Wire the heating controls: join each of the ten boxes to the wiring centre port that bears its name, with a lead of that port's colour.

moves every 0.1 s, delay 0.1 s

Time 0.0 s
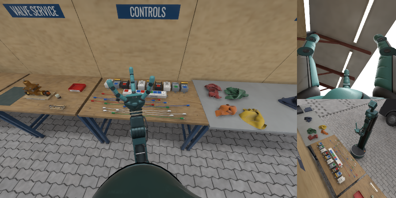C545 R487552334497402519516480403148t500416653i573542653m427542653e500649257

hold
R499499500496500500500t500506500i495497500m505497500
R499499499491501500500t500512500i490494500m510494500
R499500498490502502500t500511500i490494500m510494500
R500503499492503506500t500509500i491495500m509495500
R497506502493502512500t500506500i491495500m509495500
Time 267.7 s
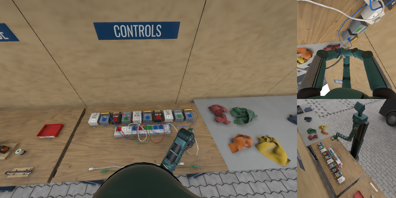C545 R573670339533560573474432568006t500487651i505503648m487508651e513648259

R485497519492476485500t499514493i500499500m514484489
R485496520492476484500t499514493i500499500m514484489
R485496520493476484500t499514493i500499500m514484489
R485497520493476484500t499514492i500499500m514484489
R486498521492476484500t499514492i500499500m514484489
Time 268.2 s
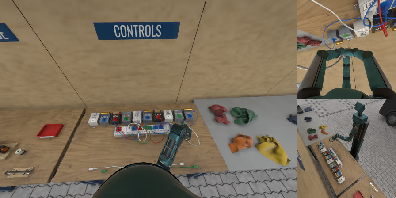C545 R565669349518564575431454555007t500487651i505503648m487508651e512648261

R487498521492476483500t499514492i500499500m514484489
R487499522492477483500t499514493m514484489
R487501521492477483500t499514493i500499501m514484489
R487503522492477483500t499514493i500499501m514484489
R488504522492477483500t499514492i500499500m514484489
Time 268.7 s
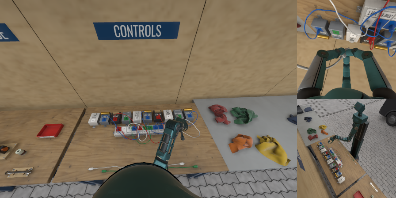C545 R558669359507571570404486524007t500487651i506503649m487508651e511647265

R489507523491477483500t499514492i500499500m514484489
R490510524491477483500t499514492i500499499m514484489
R492513525492478483500t499514492i500499499m514484488
R494518526492479483500t499515492i499498499m515483488
R499525528493482486500t499517490i496496497m517482486
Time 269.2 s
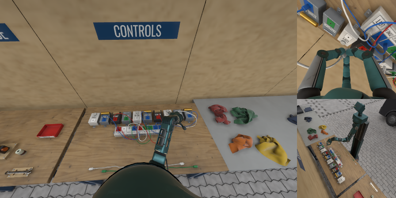C545 R553674371504579561403516485007t500487651i506503649m487508651e512645272

R503532529495486490500t499518489i494495496m520481484
R506532525497492495500t498519488i493495495m521480483
R506527519t498518489i494495496m520480483
R504516511t498517490i495496497m519481485
R502508505t500516491i487492490
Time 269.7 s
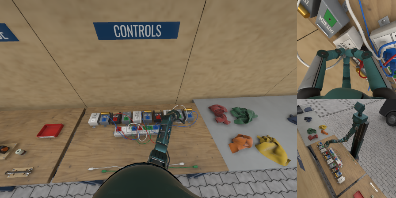C545 R554689384504583555410526466006t500487651i504503648m487508651e515640282

R501503501t500514493i489494493m519489488
R500501500t500511495i493496496m516491491
hold
hold
Rt500512494
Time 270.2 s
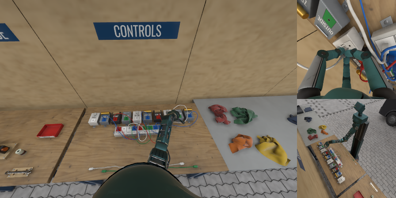C545 R554690385504583556409526467005t500486652i503502647m487508652e515639284

hold
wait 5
R500505501499498498500
R499509502497496497500
R498510504
R497508505
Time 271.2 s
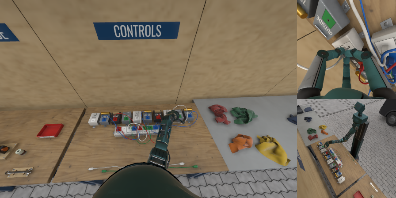C545 R554692385504584554411528464005t500486652i503502647m487508652e515638285

R497506505
R497504505
R497503504
R498503503
R498503502
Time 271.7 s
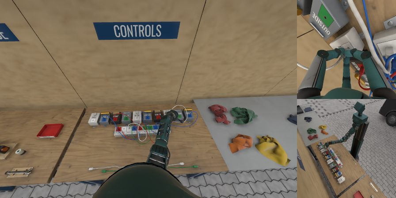C545 R553695387504584554411528463005t500486652i503502647m487508652e516636288

R499503502
R500505500
R500506499t500513493i493496495m518490489
Rt500515492i491495494m520488488
R500505500t500517491i489494492m522487486
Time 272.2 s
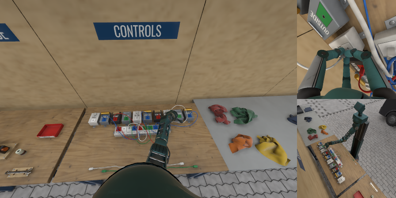C545 R553696388504584554411528463005t500486652i502501647m487508652e516636290

Rt500518490i488493491m523487485
hold
hold
R500505500496500500500
R500507499494500501500t500525485i481489484m531482476
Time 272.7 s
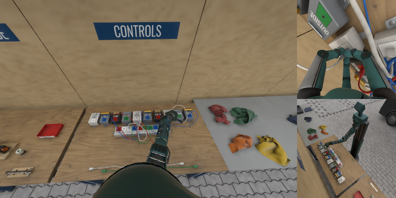C545 R553696388504584554411528463004t500487652i502501646m487508651e516636290

R500508499493500501500t500526483i479488481m533481473
R500510499t500526483i479488481
R500511499496500500500i479488481m533481473
R500513499
R500514499
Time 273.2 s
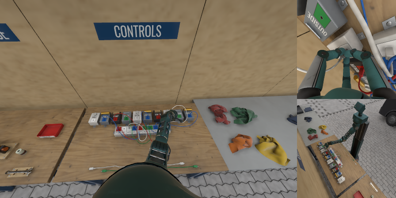C545 R553697389504587549411525461003t500487651i502501646m487507651e517634293

R500515499
R500512499
hold
hold
R500507499499500500500
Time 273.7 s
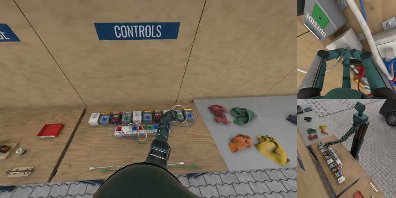C545 R553698389504587549411526461003t500487651i501501645m487507651e517633295

R500503499500500500500i480488482
R500501499t500518489i487493490m525485482
R500499499t500504497i503502501m509495495
R500498499t500493501i516509506m496502501
R500498499t500492501i518511507m494503501
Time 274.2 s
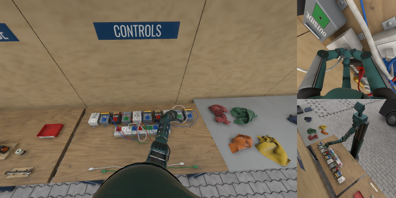C545 R552698388504587549411526461004t500486651i502501646m487508651e516634291

R501496499t500492501m494504501
R501494499t500496501i507504502
R500490498t500499500i502501500m499501500
R499485497t500501500
R499477494
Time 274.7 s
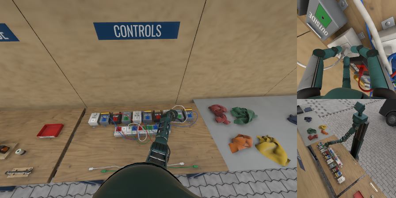C545 R553695387504587549411526461028t500478653i519511652m481511653e516635291

R499471492
R499467491
R500466490501501500500
R500473480503507504500
R500481471505514508500
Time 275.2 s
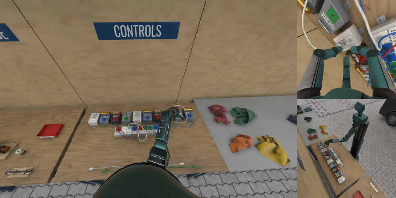C545 R552681383504587549411526462027t500479652i519511652m481511652e515638285

R499488467508521513500
R500491469511527517500
R500496471513530520500
R500498474513530520500
R500500475512530519500
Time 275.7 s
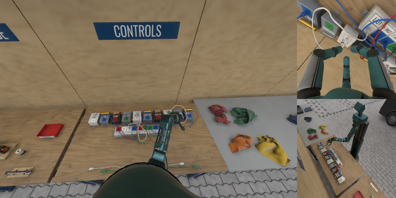C545 R552674370505581559401509495027t500479652i519511652m481511652e511645273

R500501476512530519500
R500502476512530519500
R499503475512531519500
R499504476512531518500
R499504477512531518500
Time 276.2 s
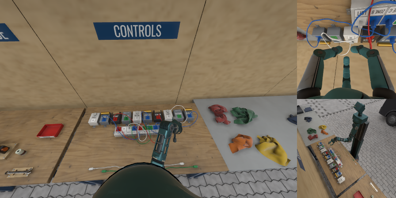C545 R552674356516568572418468548027t500479652i519511652m481511652e508648263

R499505477512531518500
R499505476512531518500
R499506477512531517500
R499506477512532517500
R499506477512532516500
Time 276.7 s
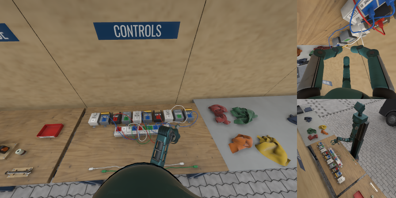C545 R552676345534561572462439570027t500479652i519511652m481511652e505649255

R499506477513532516500
R499507478514532515500
R499507478514532515500
R499507478514532514500
R500507478514532513500
